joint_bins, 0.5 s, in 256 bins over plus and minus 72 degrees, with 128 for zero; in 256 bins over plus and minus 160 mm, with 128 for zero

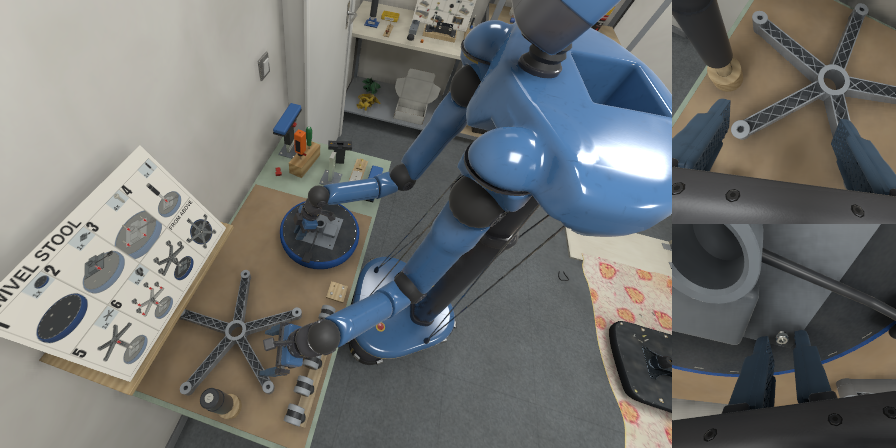R joints -30 14 81 0 -75 0, 527 42 91, 29 17 -94, -50 87 0, 21. L joints 47 4 111 22 -81 148, 470 513 225, 63 13 -77, 21 -98 0, 94. Torso joints 714. Base. Camera 310 678 1129, 7 -57 -82, -97 -22 7

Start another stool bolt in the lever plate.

121 125 145 133 111 110 58 128 128 128 128 128 128 255 128 128 128 128
